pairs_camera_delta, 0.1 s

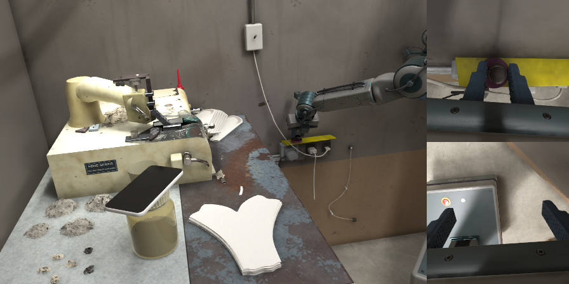R 808 -190 1467, 8 91 40, 60 -36 71, 110. L 334 -33 1525, 2 48 88, 99 -9 3, 26. Camera 1212, -8 -91 -40

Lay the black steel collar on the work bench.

R: position x=+0 y=+0 z=+0 rotation rx=+0.1 ry=+0.0 rz=+0.0 | L: position x=-1 y=-13 z=-24 rotation rx=+0.1 ry=-0.1 rz=+0.0 grip=-4
